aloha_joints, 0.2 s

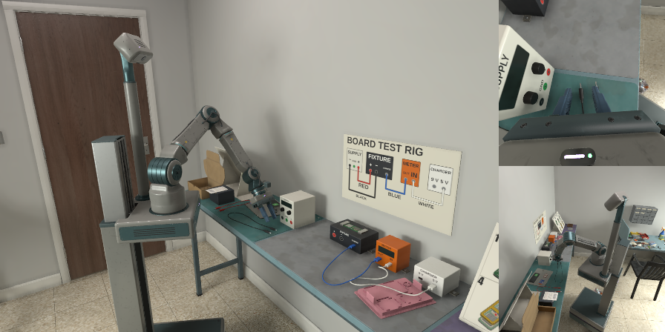R joints -64 58 -42 120 6 9 -98, 505 108 62, 35 -42 -84, -76 -65 0, 38. Torso joints 599. Base. Camera 332 -1324 701, 6 97 -26, 100 -7 -4
[-1.109, 1.004, -0.726, 2.102, 0.104, 0.155, -1.704, 0.35, 0.599, 0.000, 0.000, 0.000]

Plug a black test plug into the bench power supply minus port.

[-1.093, 1.047, -0.697, 2.089, 0.106, 0.113, -1.692, 0.35, 0.599, 0.000, 0.000, 0.000]
